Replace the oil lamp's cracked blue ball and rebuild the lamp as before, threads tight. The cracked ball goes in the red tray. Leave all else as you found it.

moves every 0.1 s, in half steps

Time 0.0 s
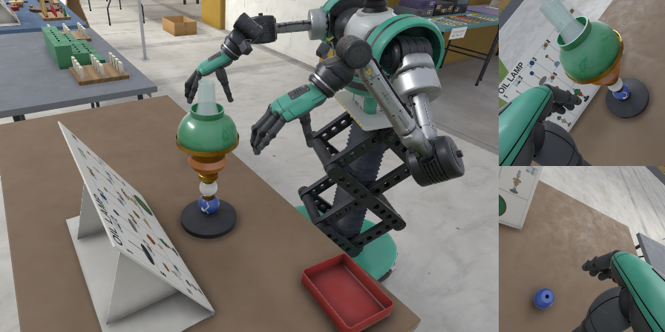C533 R473602494500600500401500486096t515488623i521606624m504606625r487607622l472604602e512571580 L520590413499600500599501514096t515512623i521394624m504394625r487393622l472396602e604600416

hold
R500496500 L500498500
Re496506499 L500496500e494504494
Re491514499 Le489510491
R501504502e489522498 L500502500e488514489
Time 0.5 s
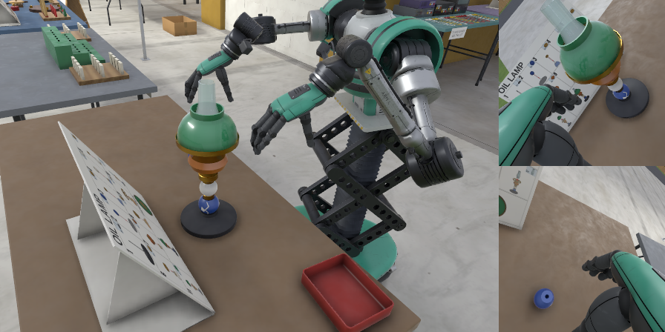C533 R473601494500600500401500486096t515488623i521606624m504606625r487607622l472604602e511572580 L520590413499600500599501515096t515512623i521394624m504394625r487393622l472396602e603601415

Re490516497 Le490510491
R500500500
R502496499
hold
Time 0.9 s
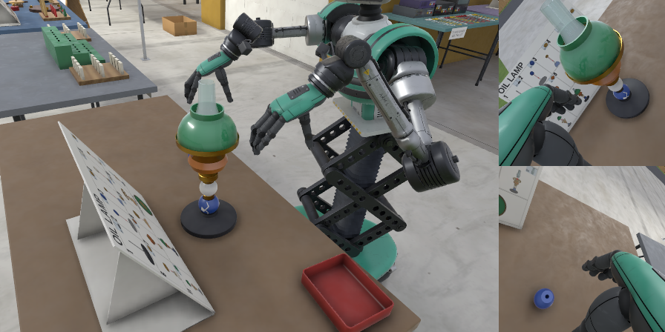C533 R473602494500600500401500486096t515488623i521606624m504606625r487607622l472604602e510574580 L519590413499600500599501514096t515512623i521394624m504394625r487393622l472396602e602602413

hold
hold
hold
hold
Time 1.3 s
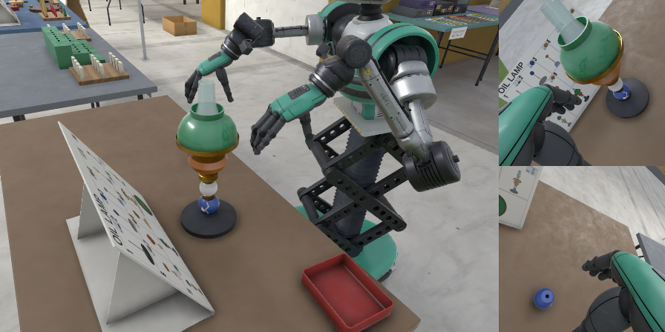C533 R473602494500600500401500486096t515488623i521606624m504606625r487607622l472604602e510574580 L520590413499600500599501514096t515512623i521394624m504394625r487393622l472396602e602602413

Li501500500r500513502l500503502
Li502500500m501500500r501546492l502524507
Lm502500500r502562468l506556494
Li502500500r502551450l507562465
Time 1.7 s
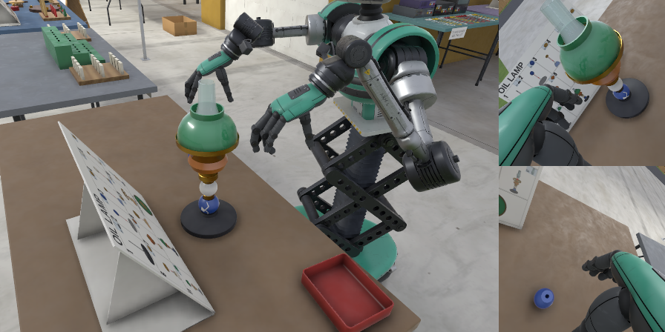C533 R473602494500600500401500486096t515488623i521606624m504606625r487607622l472604602e510574580 L520590413499600500599501514096t515512623i522395624m504394625r488423620l473410608e602602413

Lr501522456l505540454
Lr501505477l502511463
Ll500500487
Lr501500498l501500497
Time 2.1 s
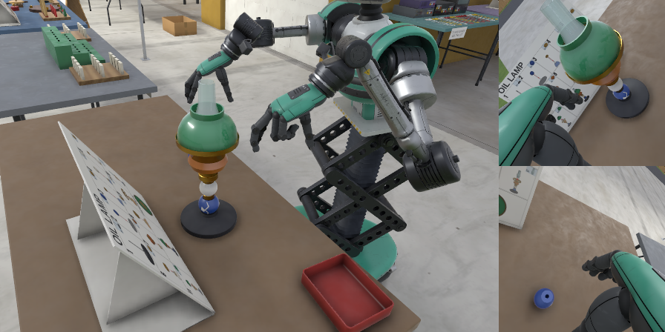C533 R473602494500600500401500486096t515488623i521606624m504606625r487607622l472604602e510574580 L520590413499600500599501514096t515512623i524395624m506394625r490460571l479462563e602602413

Lr500500498l500500498
R504502499497500497500 Lr500500498l500499497
R509506495494500494500 Lr500500498
R514512491492500488500e499504504 Lr500500498
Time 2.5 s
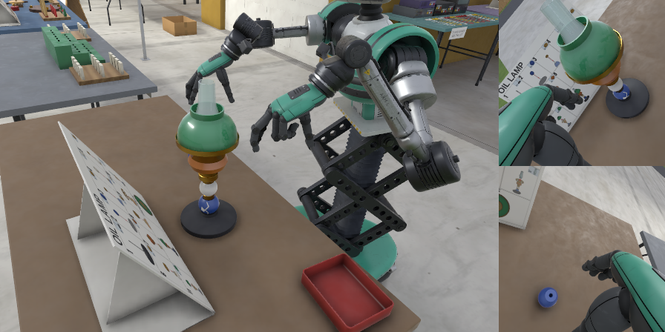C533 R474602493503600497401502486096t515488623i521606624m504606625r487607622l472604602e510575580 L520590413499600500599501514096t515512623i524395624m506394625r490460568l478461560e602602413

R520514489488502483500e498504507 Lr500500498
R525516487484504478500e499506511
R532516483478504474500e500510513
R538516481476504466500e501512515
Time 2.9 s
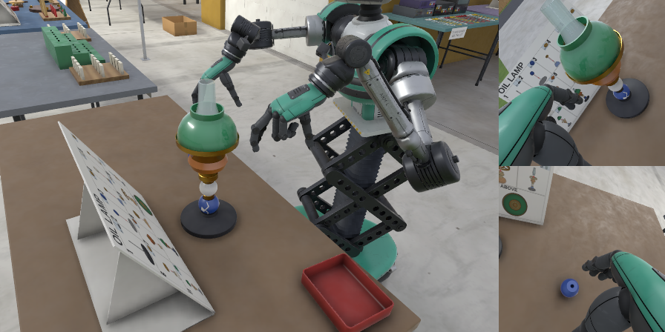C533 R481606489519597485402517487096t515488623i521606624m504606625r487607622l472604602e510576581 L520590413499600500599501514096t515512623i524395624m506394625r490460567l478461560e602602413

R545514478472506461500e501514516
R549510477471508457500e501516516
R554502473469512452500e502516518
R559496474466514444500e503520520
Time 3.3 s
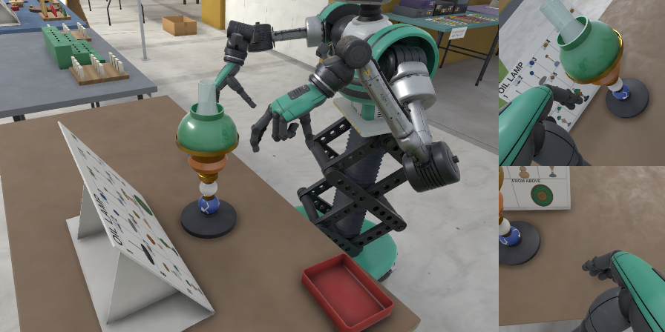C533 R492607483546581464411544487096t515488623i521606624m504606625r487607622l472604602e510579585 L520590413499600500599501514096t515512623i524395624m506394625r490460567l478461560e602603413

R559484474464518438500e504520524
R559474476464520432500e505522526
R555458477464524426500e507522525
R548446479465526421500e507522527
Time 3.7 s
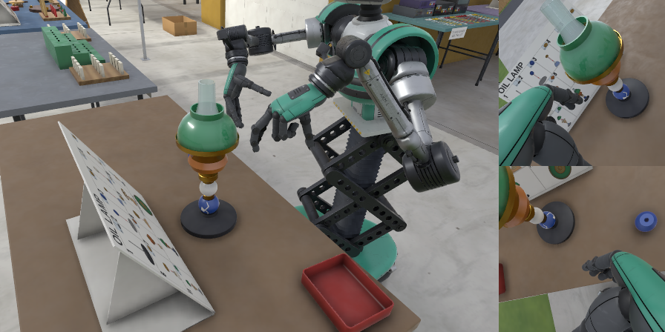C533 R505599477568540439440578483096t515488623i521606624m504606625r487607622l472604602e511583590 L520590413499600500599501514096t515512623i524395624m506394625r490460567l478461560e602602413

R539434485466528414500e508522529
R526424491468530407500e508526531
R509414497471530402500e510526530
R491410505473530397500e513526532
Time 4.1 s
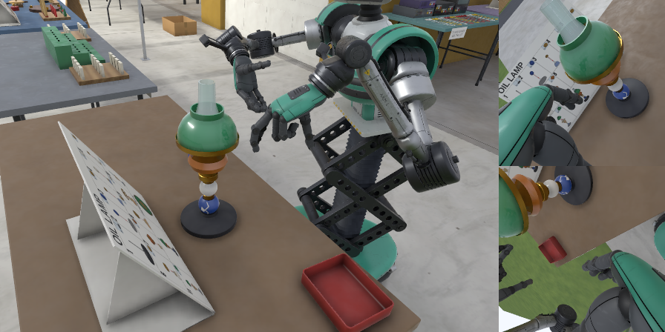C533 R509581474559481422494596472096t515488623i521606624m504606625r487607622l472604602e512588595 L520590413499600500599501514096t515512623i524395624m506394625r490460567l478461560e602602413

R473410513474530393500e515526533
R453412524476528388500e516526535
R436420535477526383500e516526535
R417430543478522381500e519526536
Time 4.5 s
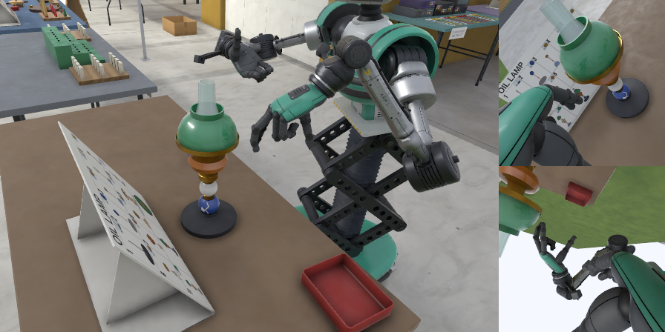C533 R497562479508439421556569453096t515488623i521606624m504606625r487607622l472604602e515592602 L520590413499600500599501514096t515512623i524395624m506394625r490460567l478461560e602602413

R404442554478520381500e519524538
R395454565478518381500e522520541
R392470575479516383500e524520545
R395484582476514386500e526516546
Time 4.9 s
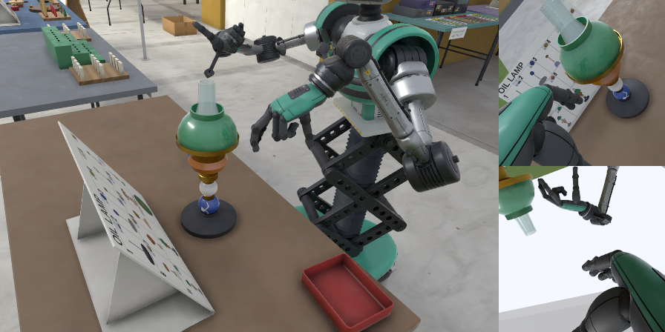C533 R473554493449448432580501439096t515488623i521606624m504606625r487607622l472604602e519596611 L520590413499600500599501514096t515512623i524395624m506394625r490460567l478461560e602602413

R401500587476512388500e529514547
R412510589478510391500e531510548
R427522588479508395500e532508550
R444532585478506400500e532506550
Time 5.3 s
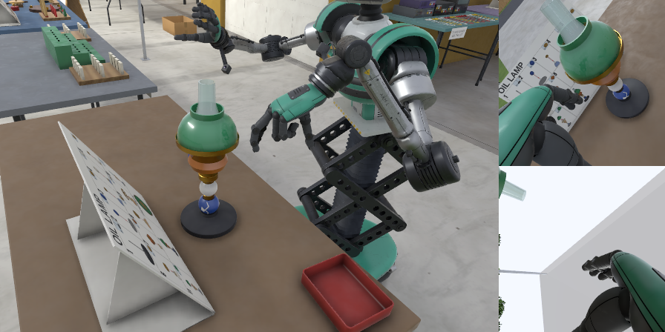C533 R457558509421485440557445439096t515488623i521606624m504606625r487607622l472604602e525597621 L520590413499600500599501514096t515512623i524395624m506394625r490460567l478461560e602602413

R459540577482502403500
R475548570482500405500
R490554565485498408500
R504564560489498411500e536494545
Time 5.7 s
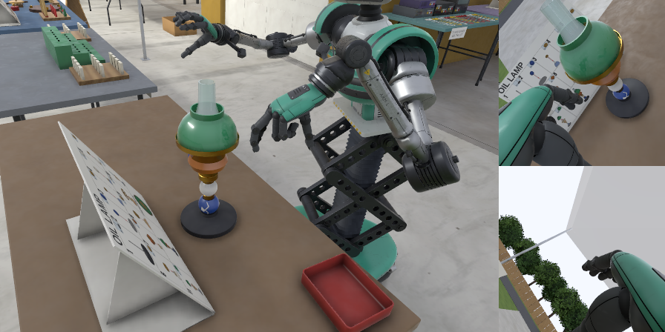C533 R451571525430537439500414448096t515488623i521606624m504606625r487607622l472604602e532596631 L520590413499600500599501514096t515512623i524395624m506394625r490460567l478461560e602602413

R514566559491498412500e535490541
R523570555496496413500e536492538
R530570557499498416500e534486537
R536570557500498420500e533484535
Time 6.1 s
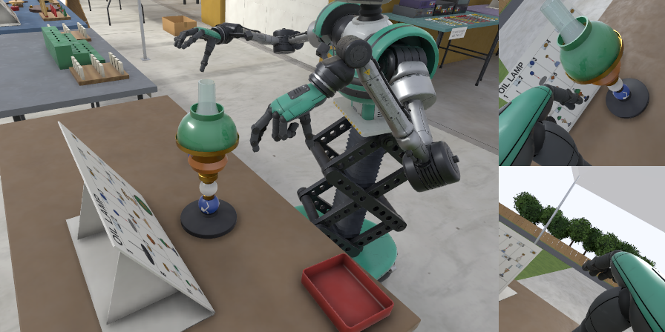C533 R456585535459566437456425451096t515488623i521606624m504606625r487607622l472604602e539594639 L520590413499600500599501514096t515512623i524395624m506394625r490460567l478461560e602602413

R543568557501500422500e532482533
R547560556502498425500
R548552553504498431500
R549542551505498439500
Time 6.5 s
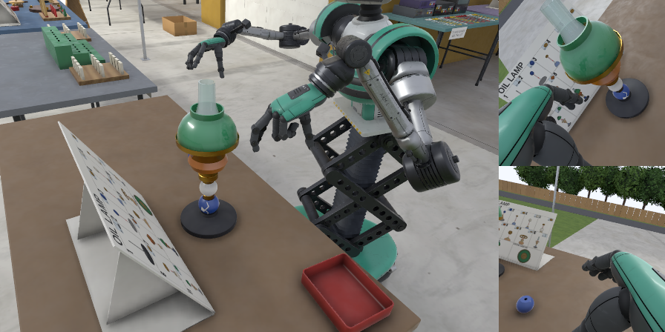C533 R468599548502578438422462450096t515488623i521606624m504606625r487607622l472604602e545590646 L520590413499600500599501514096t515512623i524395624m506394625r490460567l478461560e602602413

R548532547505498446500
R544524542505498452500e520488514
R537516534504498461500
R531512528504498469500
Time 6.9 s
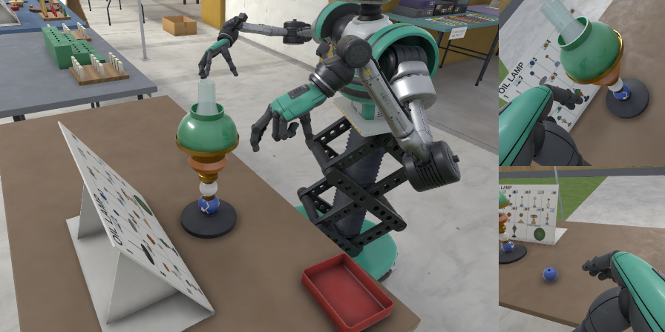C533 R478604556528575440415490448096t515488623i521606624m504606625r487607622l472604602e550587649 L520590413499600500599501514096t515512623i524395624m506394625r490460567l478461560e602602413

R524508521502498476500
R518504517502500482500
R512502511501500489500
hold
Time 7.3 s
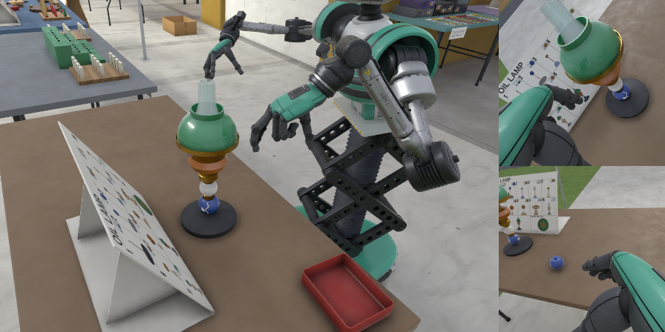C533 R482605559536572440414500448096t515488623i521606624m504606625r487607622l472604602e552585651 L520590413499600500599501514096t515512623i524395624m506394625r490460567l478461560e602602413

hold
hold
B501500502
B507500508
B516500518
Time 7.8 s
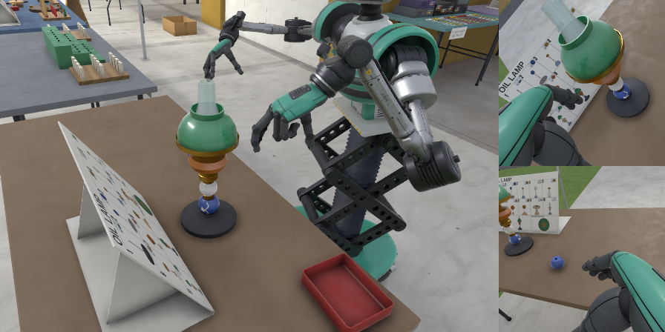C533 R481604558536572441415499447096t515488623i521606624m504606625r487607622l472604602e550585650 L520590412499600500599501515096t515512623i524395624m506394625r490460567l478461560e602602413

B525500529
B532501537
B537501542
B538502545
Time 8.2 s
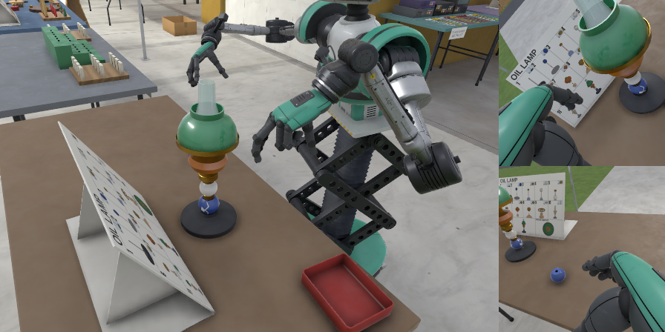C533 R469605546541572444420499441096t515488623i521606624m504606625r487607622l472604602e527585642 L520590404499600500597501523096t515512623i524395624m506394625r490460567l478461560e602602411

B537501544
B534501540
B529501533
B520501524
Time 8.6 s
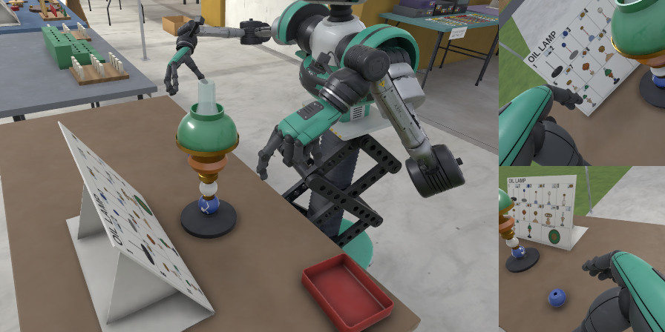C533 R453605525548572450428500431096t515488623i521606624m504606625r487607622l472604602e501585630 L522590390499600500593500536096t515512623i524395624m506394625r490460567l478461560e602602409

B511500513
R505496502500500500500
hold
R503498501
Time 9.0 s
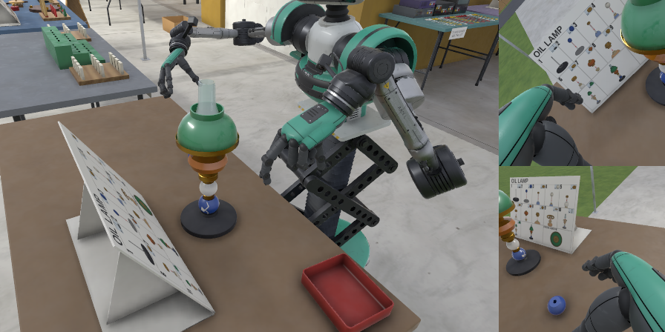C533 R451605521549572451430500429096t515488623i521606624m504606625r487607622l472604602e496585627 L523590388499600500593501538096t515512623i524395624m506394625r490460567l478461560e602602408

hold
hold
hold
hold
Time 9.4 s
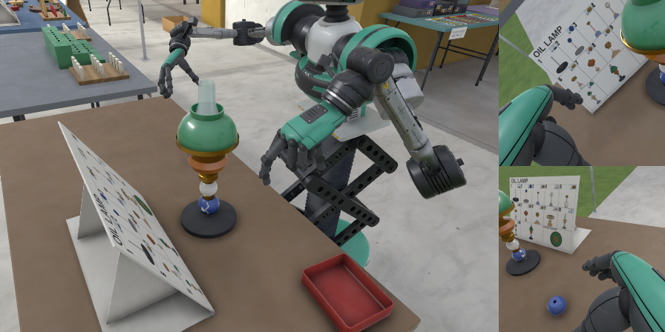C533 R450605521549572451430500429096t515488623i521606624m504606625r487607622l472604602e496585627 L522590388499600500593501538096t515512623i524395624m506394625r490460567l478461560e602602409

L491506503515498507500
L479514505530498515500
L469522508543496521500
L465526510549494526500
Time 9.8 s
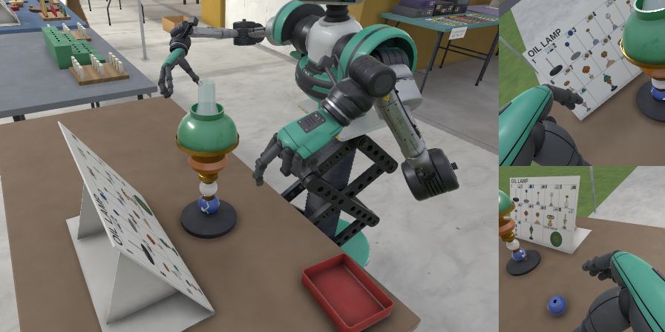C533 R450605521549572451430500429096t515488623i521606624m504606625r487607622l472604602e496585627 L519592390490598518592502539096t515512623i524395624m506394625r490460567l478461560e600606410

L463528510554494528500
L462530513556494527500
L460530514554494528500
L460532514554494528500
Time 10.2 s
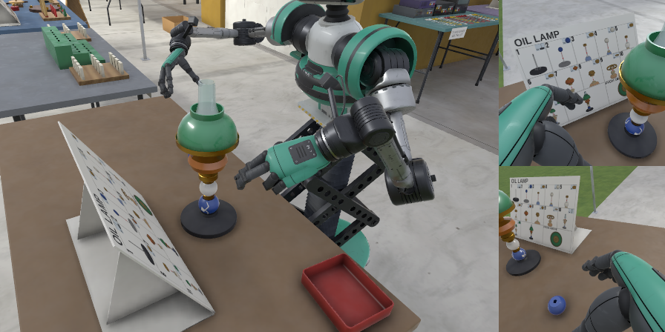C533 R451605521549572451430500429096t515488623i521606624m504606625r487607622l472604602e496585627 L510598393471580552590504544096t515512623i524395624m506394625r490460567l478461560e594617418

L460532514554494528500
L461532515554494528500
L461532515554494528500
L460534518556496527500
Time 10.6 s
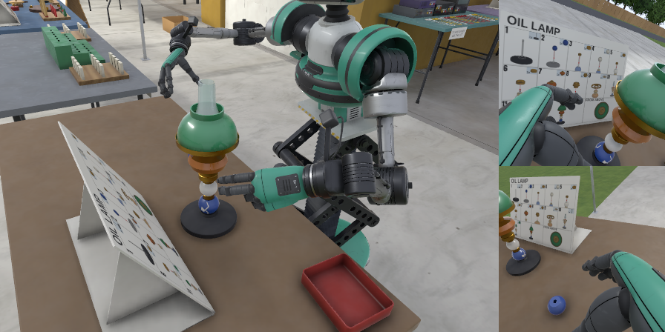C533 R451605521549572451430500429096t515488623i521606624m504606625r487607622l472604602e496585627 L502603396455548576587503549096t515512623i524395624m506394625r490460567l478461560e588627428

L460534518554496528500
L460532520553494526500
L467526515543494521500
L475520513533496516500
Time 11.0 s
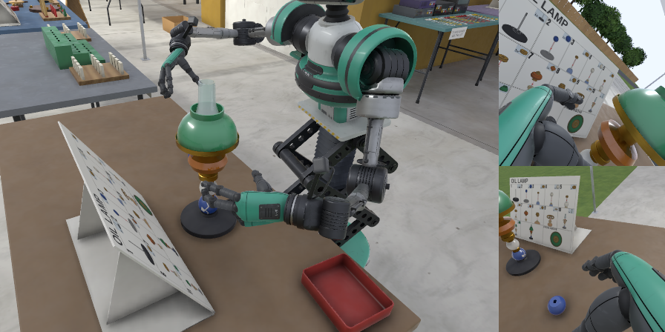C533 R450605521549572451430500429096t515488623i521606624m504606625r487607622l472604602e496585627 L494608400447509584585501553096t515512623i524395624m506394625r490460567l478461560e580634440

L487510506518498509500
hold
L500498500
hold
Rt500502501i500498501m500497500r500497500l500498501 L499498504
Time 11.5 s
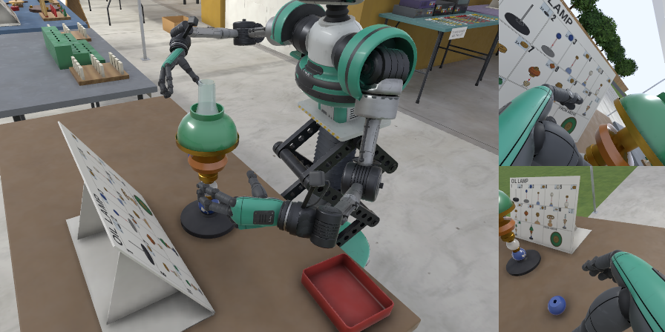C533 R451605521549572451430500429096t515488623i521606624m504606625r487607622l472604602e496585627 L492609401446500584584500554096t515512623i524395624m506394625r490460567l478461560e579635443

Rt500508501i500492501m500492500r500492500l500494503 L494498519
Rt500511501i500489501m500488500r500488500l500492504 L487496536
Rt500512500i500488500m500488500r500488500 L476496553e514510523
Rt500506501i500498500m500499500r500495500l500496502 L470496561e522508520
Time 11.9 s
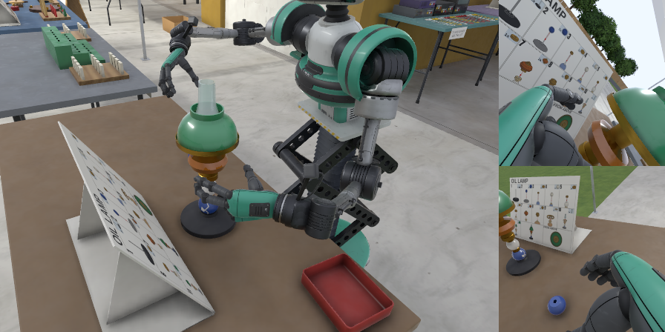C533 R450605521549572451430500429081t515499624i521594625m504595625r488595622l472597606e496585627 L489609407446500584584500554096t515512623i524395624m506394625r490460567l478461560e580636446

Rt500522500i500490501m500495500r500496500l501495502 L465498565501500502500e528506514
Rt500503500i500499500m500499500 L464498561e520504514
Rt501516499i500490500m500494500 L471500550e511504513
Rt500491499i500502499m500498500 L479498537e508502506
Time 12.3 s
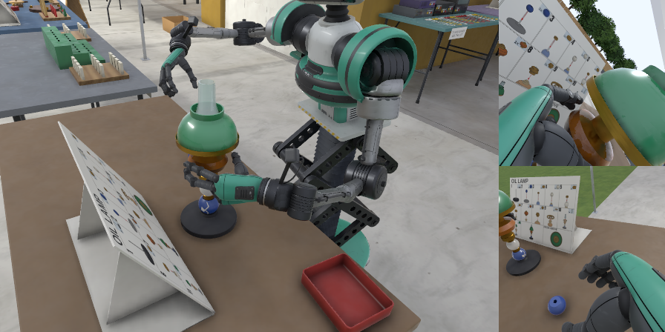C533 R451605521549572451430500429065t515510625i521589626m504592625r488591622l473592608e496585627 L482609419446500584584500554096t515512623i524395624m506394625r490460567l478461560e583637449

L488500521e508500499
hold
hold
hold
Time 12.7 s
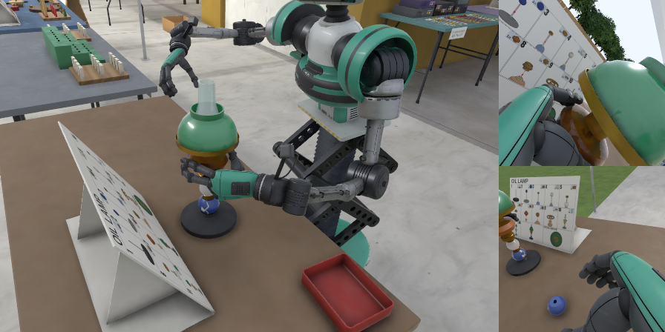C533 R451605521549572451430500429072t515504624i521590625m504590625r488591622l473592608e496585627 L480609422446500584584500554096t515512623i524395624m506394625r490460566l478461560e585637449

hold
L502500499e527490474
Le552478448
L504502499e563470436
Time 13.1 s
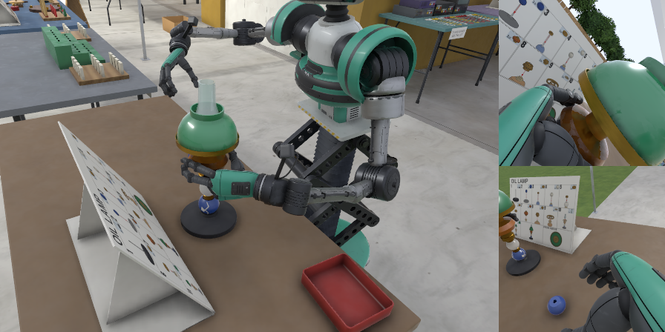C533 R450605521549572451430500429072t515503624i521590625m504590625r488591622l473592608e496585627 L480608422446500584584500554096t515512623i524395624m506394625r490460566l478461560e590635444

Le556464436
L502502499e551460438
L502502499e545454440
Le539452442
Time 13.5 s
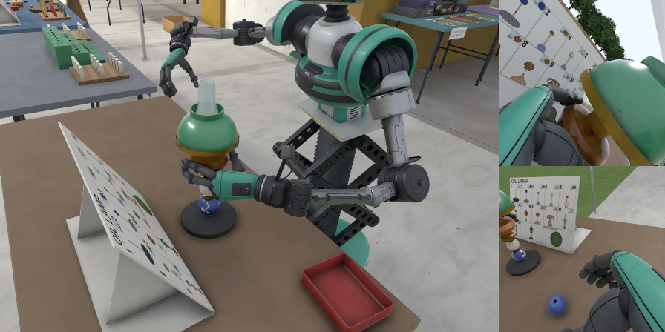C533 R450605521549572451430500429072t515503624i521590625m504590625r488591622l473592608e496585627 L480609422447500585585500553096t515512623i524395624m506394625r490460566l478461560e600627432

Le533450447
L502500499t500498500i500504501m500502500e526450451
L501502497500498500500t500495501i500508501m500505500e517466469
Lt500496501
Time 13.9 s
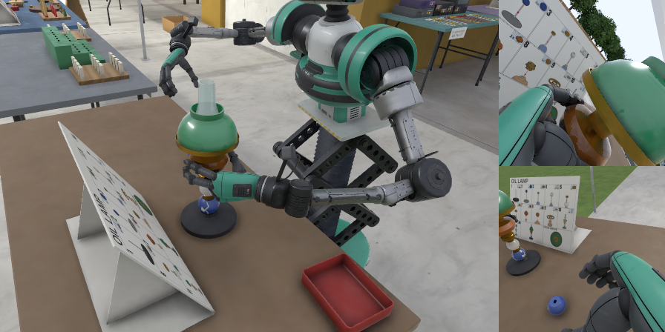C533 R451605521549572451430500429072t515503624i521590625m504590625r488591622l473592608e496585627 L480609421446500584584500554095t515509624i524401625m506397625r490460566l478461560e606618422

Lt500492501i500505500m500505500
Li500499500m500505500
Lt500494500m500505500
L502500499500498500500t500498500m500505500
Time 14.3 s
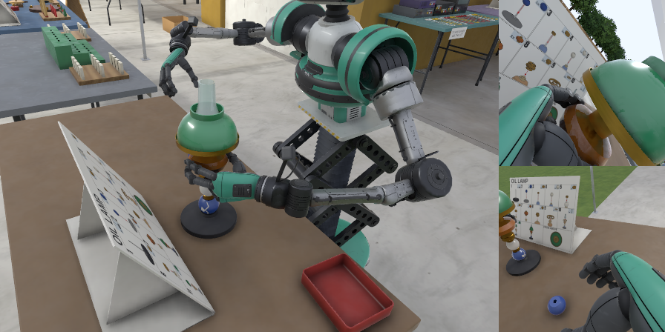C533 R451605521549572451430500429072t515503624i521590625m504590625r488591622l473592608e496585627 L480609422446500584584500554086t515503624i524400625m506402625r490460566l478461560e606618422

Lt500499500i500501500m501500500
Lt500492501i499505501m500504500r500500499
Lt500483501i499509501m500508500r500500497l501500497
L500498500500498500500t501476501i499512502m500512500
L503498501500492500500r500500497
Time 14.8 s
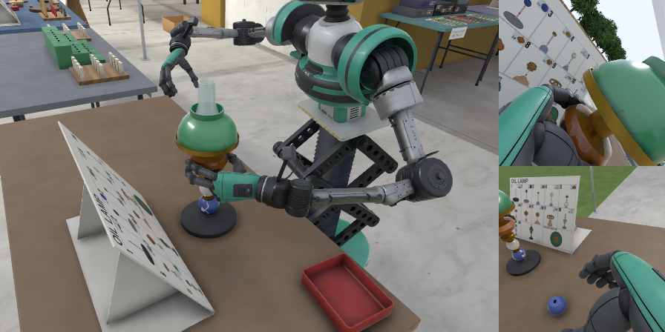C533 R451605521549572451430500429072t515503624i521590625m504590625r488591622l473592608e496585627 L480609421445500583583500555082t514501624i524403626m506404625r490460564l479461557e606618422

L503498501500482500500t502476500i499512501m500512499r500500497l501499497
L505500502500466500500r500500497
L508500504500448500500r500500497
L508496506498438501500m500510500r500500497l500500498e553414452
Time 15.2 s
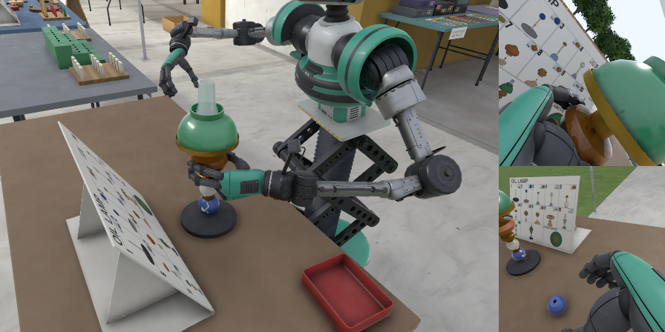C533 R450605521549572451430500429072t515503624i521590625m504590625r488591622l473592608e496585627 L480609422429500570570500571081t514501624i524404626m506405625r490460561l479460555e614615424

L508494506499438503500e524396428
L508496504501440502500r500499497l500500498e498438452
L506496504501436502500e483520506
L504494507501420502500e460604562
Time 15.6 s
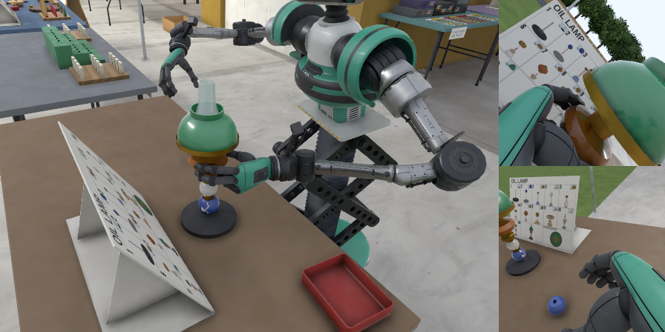C533 R450605521549572451430500429072t515503624i521590625m504590625r488591622l473592608e496585627 L480609423406500535535500594081t513501624i524405626m505405626r490460558l479460552e616604416

L501494510501406502500t504475500i499509501r499499499l500499499e424650606
L498492511500410500500
L496490512500426500500
L496490508499448503500i499507501m502507499r500499499l500499499
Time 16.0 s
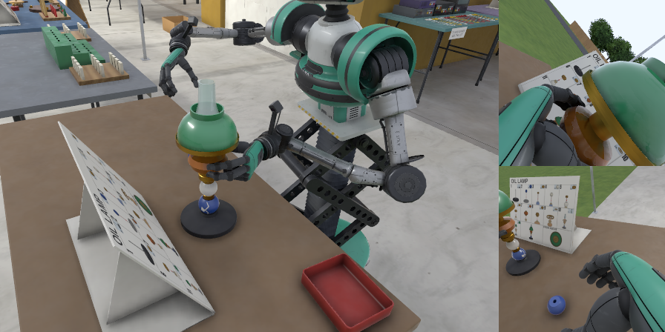C533 R450605521549572451430500429072t515503624i521590625m504590625r488591622l473592608e496585627 L481610423403501476476500597081t513503624i523406626m504407626r490459557l478459552e599630437

L497490503499468503500
L497490499499484503500
Lt506474501m502509500r500498499
hold
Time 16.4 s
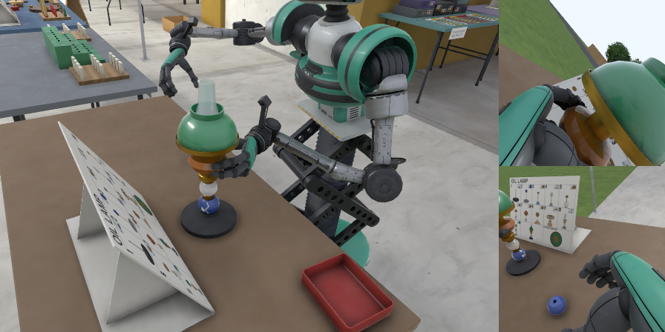C533 R450605521549572451430500429072t515503624i521590625m504590625r488591622l473592608e496585627 L481610423407501462462500593081t512502624i523405626m504406625r490458556l478458551e592635444

hold
L497494499499490503500t506477501m502508500
L494496502499478503500t507478501i499507501m502507500
L493494504499460503500t506479501i499506501
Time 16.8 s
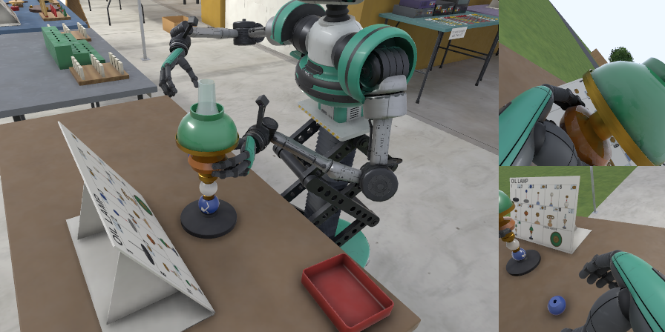C533 R450605521549572451430500429072t515503624i521590625m504590625r488591622l473592608e496585627 L481610423410501456456500590082t513502624i523405626m505406626r490457556l478458551e589636447

L489494506498442501500t506480501m502506499e396518567
L487492506499428503500t505481501e369506574
L487490506499422503500i499505500e362488572
L487488505499424503500m501505500e366470559
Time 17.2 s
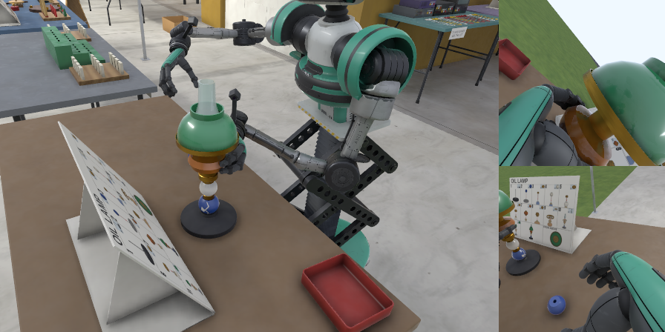C533 R450605521549572451430500429072t515503624i521590625m504590625r488591622l473592608e496585627 L480611423439500421421501561082t514502624i523405626m505406625r490457556l478458551e566637461

L488488502499432503500t505482501e380460545
L490488501499450503500t506482501e412464547
L493488498499468503500e444472547
L497488499501484502500i500505501m502506500e472484531
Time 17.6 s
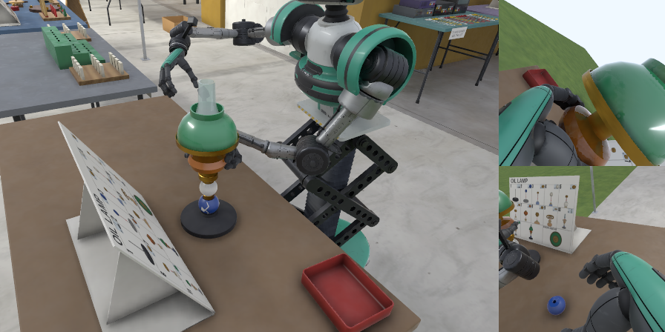C533 R450605521549572451430500429072t515503624i521590625m504590625r488591622l473592608e496585627 L480611424473500404404501527082t513502624i522405625m504405625r490457556l478458551e548631470

Le487492513
hold
hold
L501494497t504491501i500502500m501503500
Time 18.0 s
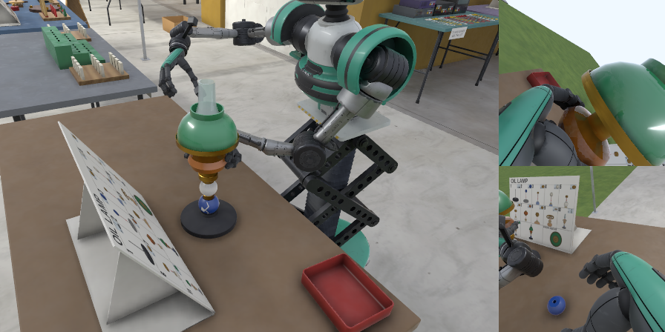C533 R450605521549572451430500429072t515503624i521590625m504590625r488591622l473592608e496585627 L480611424475501403403500525082t512502624i523405626m504405625r490457556l478458551e547630472

L501498497t500499500i499500500m500501500
L501500497498502501500t500501500i500499500m500499500
L502498499498504501500t500501500i500498500m500498500
L504498505500514500500t500501500i500497500m500497500e519512487
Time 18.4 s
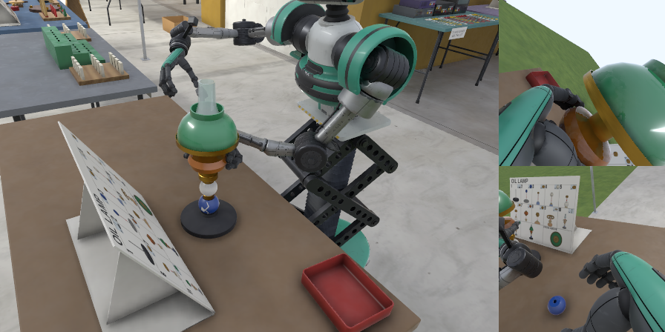C533 R450605521549572451430500429072t515503624i521590625m504590625r488591622l473592608e496585627 L480611423474500403403500526087t512506623i522404625m504404625r490457556l478458551e548630472

L506498513500528500500t500501500i500497500m500496500e542522469
L517500513500552500500t502507499i500492499m501491500r500502504l500501503e588538449
L526498508500576500500i501494499e634542435
L535500498499594498500t502504500m502495500r500502507l501502506e673530413
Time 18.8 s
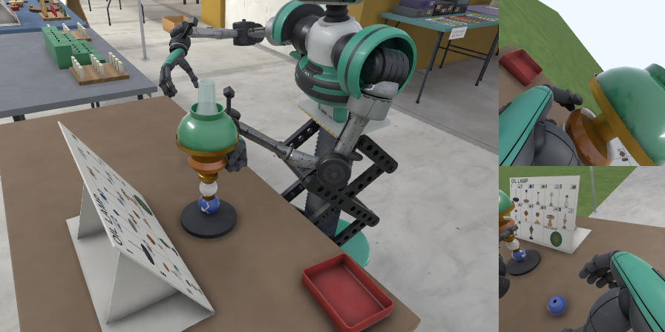C533 R450605521550572451430500429072t515503624i521590625m504590625r488591622l473592608e496585627 L482611426437500423423500563096t513512622i523396625m505395625r490459559l478459553e564637463

L537498490499602498500t502500501r500500504l500501503e694496387
L531498481500600500500r500500504e695458377
L522496471500596500500r500500502l500500502e680420377
L515498463500594500500r500500502e657374364
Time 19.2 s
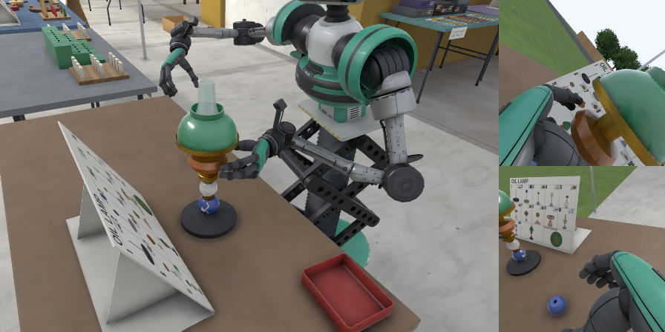C533 R451605521549572451430500429072t515503624i521590625m504590625r488591622l473592608e496585627 L486610424402500482482500598096t515511623i523395624m506395625r490459564l478460557e603630439

L509496459500594500500r500500502e628336361
L502494463500588500500l500500502
L496496470500576500500r500501501
L493498473500564500500r500501501l501500501
